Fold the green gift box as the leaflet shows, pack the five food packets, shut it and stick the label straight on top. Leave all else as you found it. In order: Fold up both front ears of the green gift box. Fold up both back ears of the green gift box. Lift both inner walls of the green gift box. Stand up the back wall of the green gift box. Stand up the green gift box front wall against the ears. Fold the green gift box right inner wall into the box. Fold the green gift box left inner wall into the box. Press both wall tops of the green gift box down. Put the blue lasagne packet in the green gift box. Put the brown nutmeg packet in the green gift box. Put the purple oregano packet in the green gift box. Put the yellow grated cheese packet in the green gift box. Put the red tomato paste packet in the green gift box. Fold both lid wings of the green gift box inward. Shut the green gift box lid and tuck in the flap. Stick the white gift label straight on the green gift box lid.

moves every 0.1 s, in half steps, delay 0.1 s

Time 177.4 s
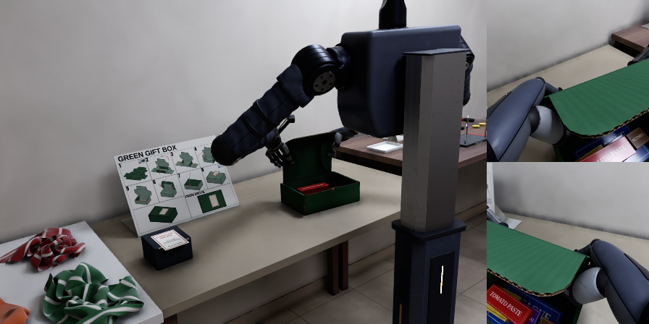C516 R579622678454582466442500581016t515533624i522565625m505564624r488564621l472563609e689564647 L540622659555582517529500404013t515466622i522437624m504438624r487439622l473437609e486576554

R509496502500486500500t500483499i499511499m499512501r500509500l501510500 L493496496500514500500t500517501i499486500m500489501r500490499l500487500
R509494502500488500500t500490500i500502500m499505501r500504500l501504500 L492496494500512500500t501512501i499494501m500495501r500496499l500493500
R509496502500490500500t501488499i500506500m499508500r500509500l500509500 L492496494500512500500t501515500i500494500m500492500r500492500l500491500
R511496503500490500500t501497500m500504500 L490494492500510500500t501510500m500495500l500495500
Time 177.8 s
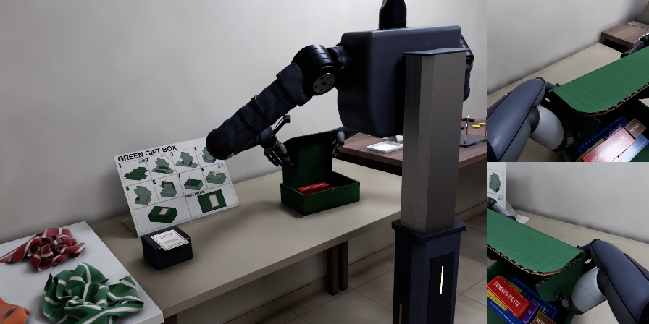C516 R581621678457582462434500575043t514516624i521574625m504574625r488573621l473575610e689561648 L539621657556582511519500402043t515484624i521424625m504427625r487427621l473425609e483572555

R514494507500492500500t500499501i500505500m500504500r500506500l500506499 L486492493500506500500t501506500i500497500m500495500r500494500l500495500
R516492508500494500500t500500501i500504500m500503500r500504500l500504499e509488502 L486494493500504500500t500499500i500497500m500496500r500496500l500496500
R515492511 L484494494500504500500t500496500
R515494513t500497500i500504500m500504500r500504500l500504500 L480492495t500499500i500496500m500495500r500496500l500496500
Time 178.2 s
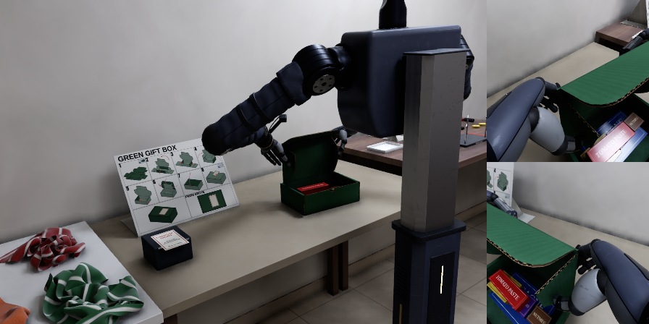C516 R584620679459582460430500572051t515513624i521579625m504579625r488580621l473582609e690560649 L536620656557582509515500401055t515491624i521421625m504421625r487420622l473418609e481570554

R519492512 L477492491
R526492512 L474492488
R530490513 L471488484i500499500
R531488515 L469486485
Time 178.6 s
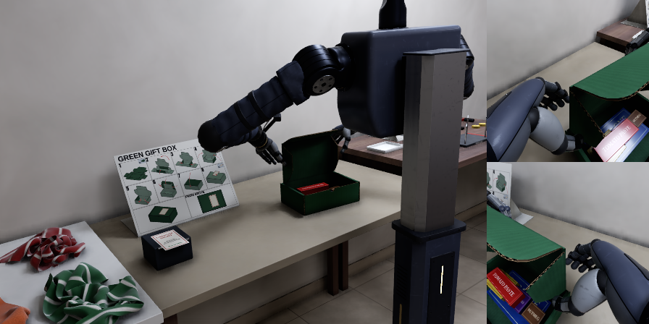C516 R588618682459582460430500571057t515511624i521583625m504583625r488583621l473586609e693558648 L531618654557582508514500401058t515490624i521417625m504417625r487417622l473414609e479567552

R521492509 L481492490
L493498496
hold
hold
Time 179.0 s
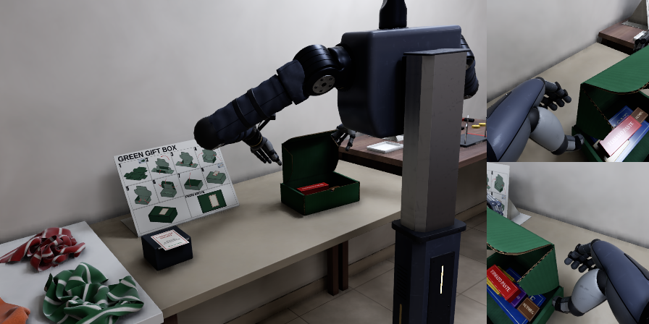C516 R593616684459582460430500571058t515510624i521583625m504583625r488583621l473586609e696557647 L527616652557582508514500401058t515490624i521417625m504416625r487416622l473414609e477564549

R503496495504514499500t500497500i500503500m500503500r500503500l501500501
R505490486508528500500i500504500m500504500r500504500l500503500
R505486478511530501500t500495500i500505500m500505500r500505500l500505499
R504486474509530504500t500499500i500501500m500501500r500501500l500502500e527520469
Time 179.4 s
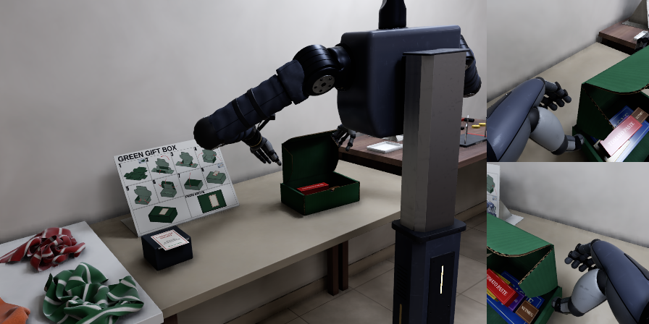C516 R593615683455584469440497580063t515508624i521586625m504586625r488587621l473588609e700555645 L527617652557582508514500401058t515490624i521417625m504416625r487416622l473414609e477564549

R500486475509532502500t500495500i500505500m500505500r500505500l500504499
R499486478510534500500t500499500i500501500m500501500r500501500l500501500
R493484479511534501500t500494500i500506500m500506500r500506500l500505498
R487488481511536501500t500498500i500501500m500501500r500501500l500501500
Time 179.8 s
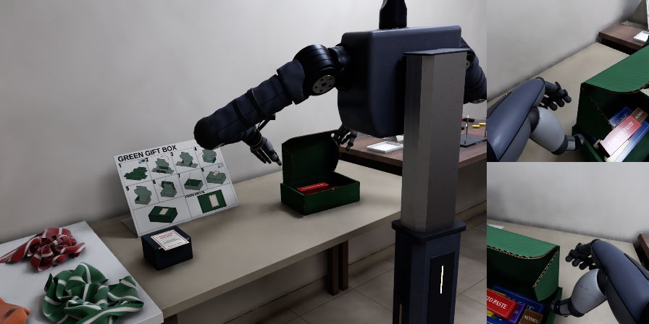C516 R593613679449585484458491590071t515504624i521590625m504590625r488590621l473592608e703562638 L527617652557582508514500401058t515490624i521417625m504416625r487416622l473414609e477564549

R481490482509534502500t500493500i500506500m500507500r500506500l499505498
R473492484507532504500t500498500i500501500m500501500r500501500l500501500
R471494493505526505500t500495500i500505500m500505500r500505500l500504498
R471498501500522502500
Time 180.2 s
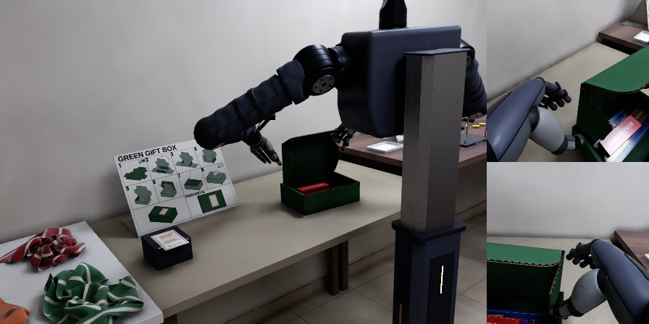C516 R589610675446584504482484597081t515499624i521595625m504595625r487595621l472596607e699574632 L527616652557582508514500401058t515490624i521417625m504416625r487416622l473414609e477564549

R476500518500514500500
R484502535500504500500e477502516
R502502533e499488515
R521502518e517486504
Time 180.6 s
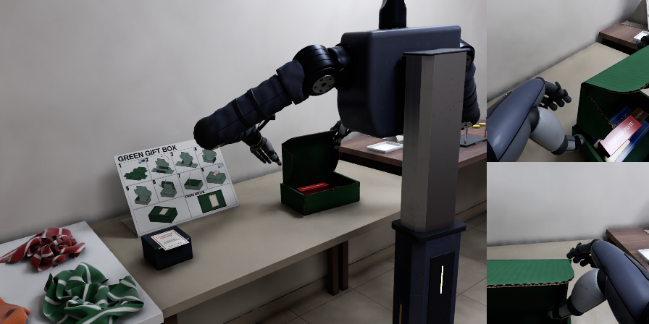C516 R584610680445583510493484598088t515495624i521598625m504598625r487598621l473598605e692579633 L527617652557582508514500401058t515490624i521417625m504416625r487416622l473414609e477564549

R531500509e526484496
R530500505e527484493
R526500506e523486494
R523500509t500501500e520486497
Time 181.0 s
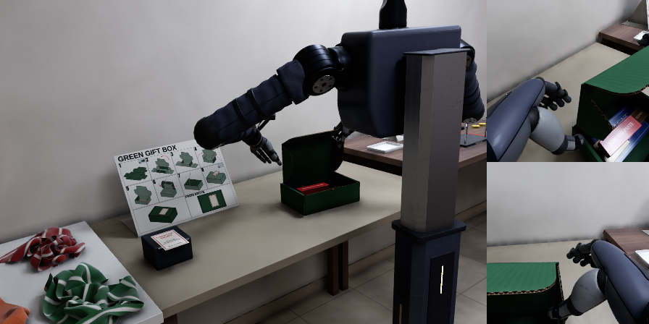C516 R589610682445583510493484598088t515495624i521598625m504598625r487598621l473598605e696576633 L527616652557582508514500401058t515490624i521417625m504416625r487416622l473414609e477564549

R518500506500498500500
R512500499500494500500
R508496490499486496500
R504488483496478493500i500498500m500498500r500498500l499503499
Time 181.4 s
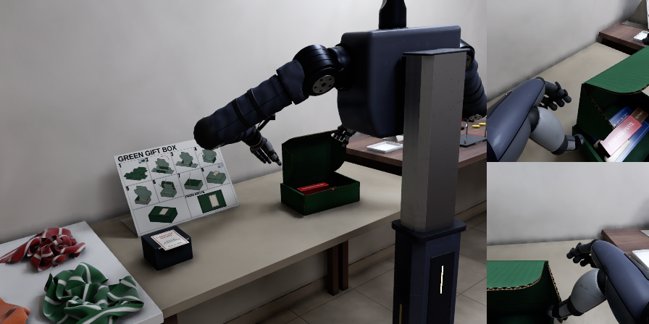C516 R593610683445583509491484598087t515496624i521598625m504598625r487598621l473598605e700573632 L527617652557582508514500401058t515490624i521417625m504416625r487416622l473414609e477564549

R508484492493472496500t500504500m500499500l500498501
R516484504492472500500t500511501i500495501m500497500
R516486508494480501500t500501500i500499500m500499500l500499501
Rl500499500
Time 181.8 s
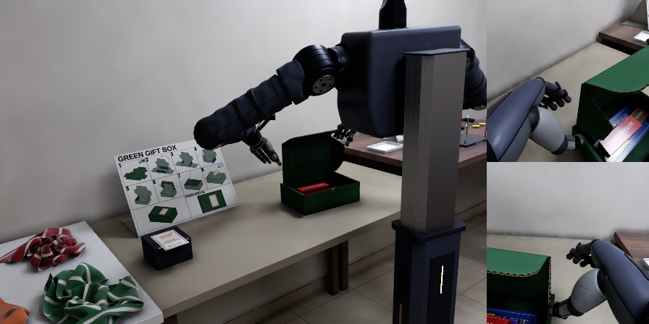C516 R595607681447585495472488595080t515501625i521595626m504596625r488596621l473597606e705564635 L527617652557582508514500401058t515490624i521417625m504416625r487416622l473414609e477564549

hold
L500500500
Rt500501500i500499500m500498500r500498500l499500500
R495504503498494500500t500503500i500498500m500499500r500497500 L502500508
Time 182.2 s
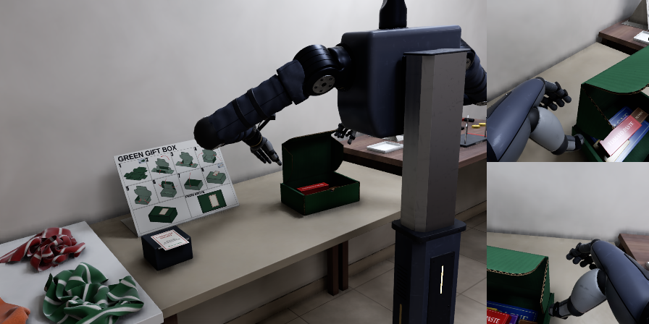C516 R596606681447585492469489594082t515499625i521595625m504596625r488596621l473593608e706562636 L527617652557582508514500401058t515490624i521417625m504416625r487416622l473414609e477564549

R489510507496484499500t500500499i500499500r500498500l499500500 L506500517
R485514508493476498500t500502500i500499500m500499500r500496500 L508500525
R483516506492470500500t500512501i500493501m500495500r500495500l499500500 L507502529500498500500
R480518503490468500500t500504500i500495500 L507502529
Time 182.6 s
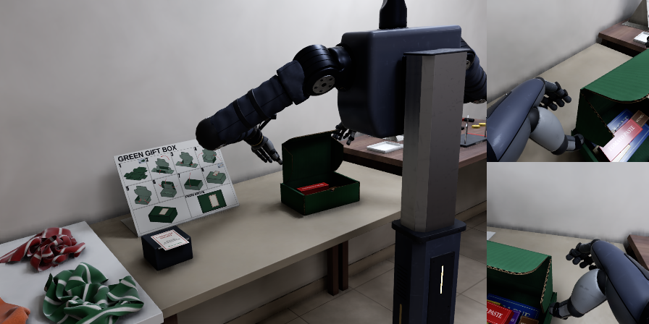C516 R594608682449585484459492591079t515500624i521594625m504594625r488593621l473591609e704560639 L528617655557582508514500401058t515490624i521417625m504416625r487416622l473414609e478565552

R481518505492468500500t500503500i500499500m500499500l500501500 L506500525
R479516505492468500500t500511499i500495500m500497500 L505498521
R477514506494468499500t500498500i500500499m500499500 L505500519
R475514500496468499500 L503500512
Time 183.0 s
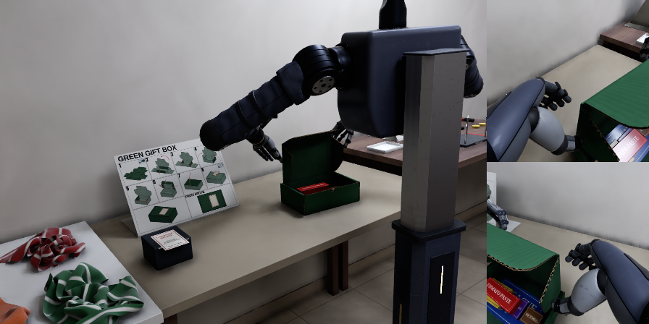C516 R590612682455583466438498578065t515510625i521588626m504590625r488589621l473591609e698556646 L529617661557582508515500401058t515490624i521417625m504416625r487416622l473414609e480567557

R474514494498466500500i500502500e457514519
R475512490500466500500
R474512488500468500500t500501500i500497500m500498500r500498500l500498501
R479512489500476500500t500503500m500499500 L500500500
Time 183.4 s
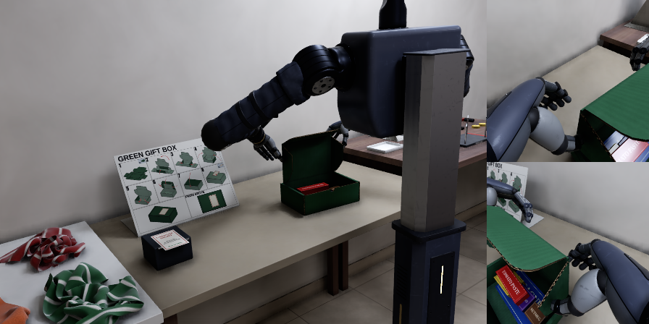C516 R585615681466582454420500560069t515505625i521589625m504589625r488589621l473591609e688559650 L530617663557582508515500401058t515490624i521417625m504416625r487416622l473414609e481568558

R485512489500488500500t500511500i500494500m500497500r500495500l500496501
R489512490500498500500t501520499i500490500m500494500l500497500
R491510490500506500500t502525496i500487499m500492499r500495500l499496499
R496508493500510500500t501515498i500493500m500496500
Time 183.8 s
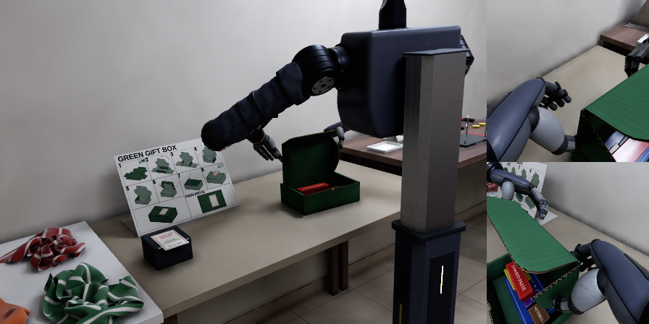C516 R581618679471582450414500551053t515515625i521581625m504585625r488585621l474584610e683562651 L530617663557582509515500401058t515490624i521417625m504416625r487416622l473414609e481568558

R499508496500514500500t499492500i500501500m500496500r500495500l499497499
R499508496500514500500t498485502
R497506497500514500500t499489501i500499500m500499500r500499500
R500504498500514500500t500500501i500499500r500496500l500496500
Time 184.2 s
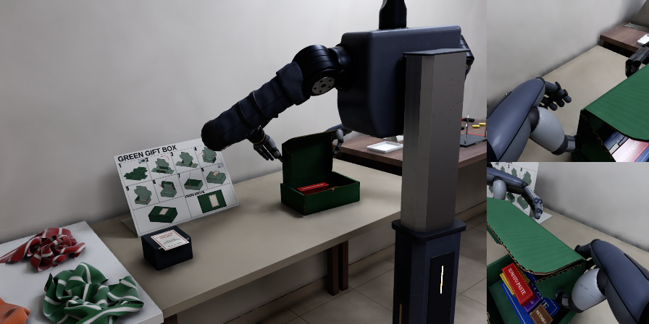C516 R580620678466582453419500559045t515518624i521577625m504579625r488579621l472581610e685562650 L530617663557582509515500401058t515490624i521417625m504416625r487416622l473414609e481568559

R500502498500514500500t501511499i500496500m500499500r500494500l500494500
R498504499502514500500t502519497i500493499m500496499
R496504501502516500500t502526493i500488498m500494499
R496504501500518500500t502522494i499488498m500494499
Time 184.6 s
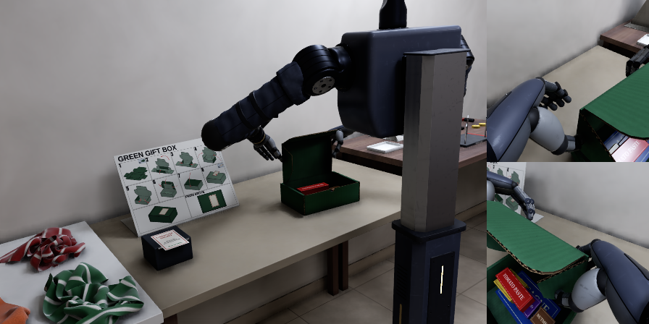C516 R580620678462582458426500567037t515524624i521574625m504578625r488574621l472576610e687561650 L530617663557582509515500401058t515490624i521417625m504416625r487416622l473414609e481568559

R496502501500518500500t500512497i499487497m500494499r500498500l500498500e505490503
R498502500500518500500t499500501m500495500r500494500l500494500
R498502500500518500500t498494503i500495500r500493500l500493500
R498502500500518500500t499496502i500496500r500494500
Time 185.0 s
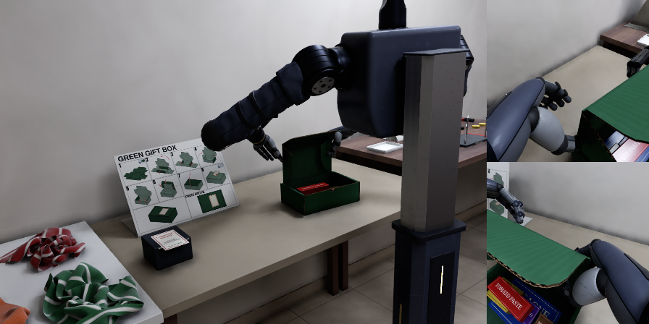C516 R578621678456582463436500577013t516539620i520564623m504570624r488571621l472573610e688560650 L530617663557582509515500401058t515490624i521417625m504416625r487416622l473414609e481568558

R496502501500516500500t500501500m500498500r500496500l500496500
R494502501500514500500t500504499i500499500
R494502501500512500500t500506499i500498500m500498500r500498500l500498500
R494502501500512500500t501508498i500496499m500498500
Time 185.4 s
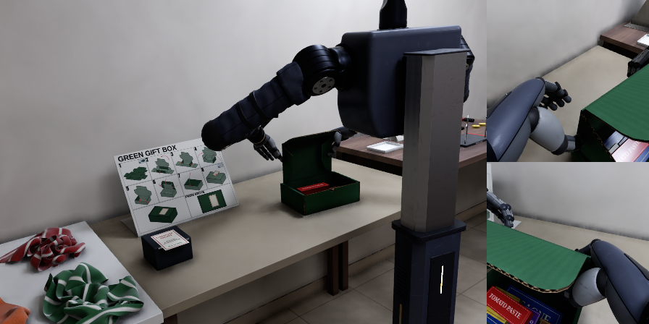C516 R578621679452582469446500584015t515535622i520562624m504567624r488564621l472566610e688564648 L530617663557582509515500401058t515490624i521417625m504416625r487416622l473414609e481568559

R494500501500510500500t501509497i500494498m500498500
R494500501500508500500t501510497i500493498m500497500
R496500501500506500500t501503499i500497499m500499500
Rt500500501i500497500m500499500r500497500l500497500
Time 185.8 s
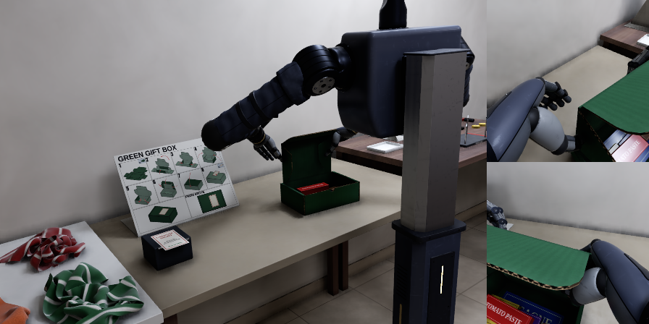C516 R577622679450582473452500588007t515540621i521559623m504565624r488563621l473566610e688567646 L530617663557582509515500401058t515490624i521417625m504416625r487416622l473414609e481568559

R498500500i500496499m500499500
Rt501502500l500497500
Rt501504499m500498500r500498500l500498500
Ri500497500m500499500
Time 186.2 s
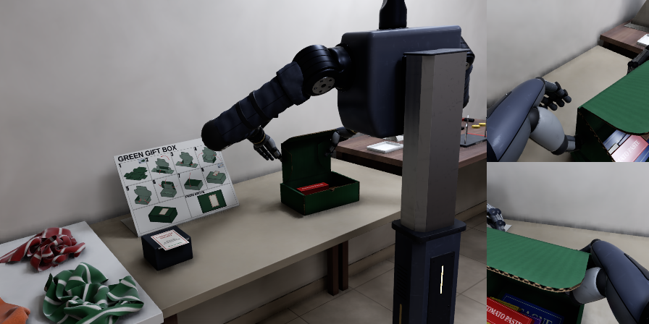C516 R576621680449582473453500588007t515539623i521559623m504563624r488560621l473562610e688567646 L530617663557582509515500401058t515490624i521417625m504416625r487416622l473414609e481568559

R501500498500498500500t500501500i500499500e501490506
R503500497500494500500t500499500i500499500l500499500
R503500497500490500500i500499500
R504502499500488500500t500501500i500499500l500501500
